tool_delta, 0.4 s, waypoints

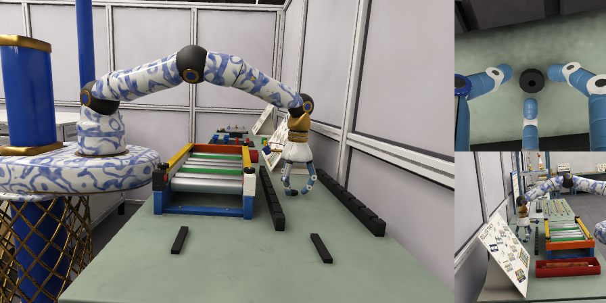R 216 264 802, 1 100 1, 66 -1 75, 44, tips 0 -30 147, 26 15 146, -26 15 146. Base. Camera 286, 1 19 98, 100 -4 0

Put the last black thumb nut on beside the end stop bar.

R501500503500500501497t500504500i498499500m502498500 B500500500
